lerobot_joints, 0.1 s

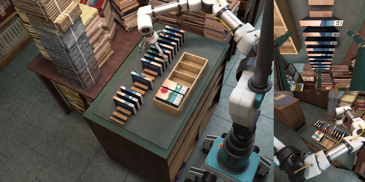R joints 109 35 -109 73 -90 93 -114, 648 -257 148, -1 -29 -96, 86 -48 14, 175, tips 0 -110 191, 95 55 191, -95 55 191. Torso joints 274. Base. Camera -18 717 1397, 40 -42 -81, -84 -52 -15
{"j1.pos": 108.7, "j2.pos": 35.0, "j3.pos": -108.9, "j4.pos": 72.7, "j5.pos": -90.2, "j6.pos": 92.6, "j7.pos": -114.1, "grip.pos": 100, "thumb_x.pos": 0.0, "thumb_y.pos": -109.6, "thumb_z.pos": 190.9, "index_x.pos": 95.3, "index_y.pos": 55.3, "index_z.pos": 191.3, "middle_x.pos": -94.8, "middle_y.pos": 54.7, "middle_z.pos": 191.3, "t1.pos": 273.7, "forward.pos": 0.0, "left.pos": 0.0, "turn_left.pos": 0.0}

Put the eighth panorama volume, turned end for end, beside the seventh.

{"j1.pos": 107.9, "j2.pos": 34.9, "j3.pos": -109.1, "j4.pos": 72.1, "j5.pos": -91.0, "j6.pos": 91.4, "j7.pos": -114.3, "grip.pos": 100, "thumb_x.pos": 0.0, "thumb_y.pos": -109.8, "thumb_z.pos": 190.5, "index_x.pos": 95.9, "index_y.pos": 55.7, "index_z.pos": 190.9, "middle_x.pos": -94.3, "middle_y.pos": 54.2, "middle_z.pos": 191.3, "t1.pos": 273.8, "forward.pos": 0.1, "left.pos": -0.1, "turn_left.pos": 0.0}
